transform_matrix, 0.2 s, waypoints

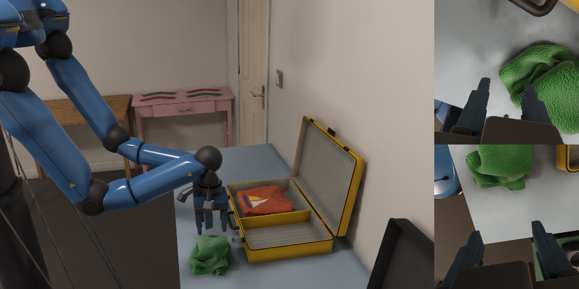R 525 -201 202, -1 0 -100, 100 0 -1, 61. L 528 4 75, 2 -6 -100, 29 -96 6, 41. Base. Camera 430 -1032 831, 13 91 -40, 99 -16 -4
right matrix: 0.001 1.000 -0.006 0.525 1.000 -0.001 -0.001 -0.201 -0.001 -0.006 -1.000 0.202; gripper: 0.061
left matrix: 0.957 0.288 0.016 0.528 0.288 -0.956 -0.061 0.004 -0.002 0.063 -0.998 0.075; gripper: 0.041
base: 0.000 0.000 0.000

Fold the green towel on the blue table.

right matrix: 0.001 1.000 -0.006 0.525 1.000 -0.001 0.000 -0.201 0.000 -0.006 -1.000 0.202
left matrix: 0.932 0.362 0.026 0.528 0.363 -0.929 -0.070 0.002 -0.002 0.075 -0.997 0.068; gripper: 0.038
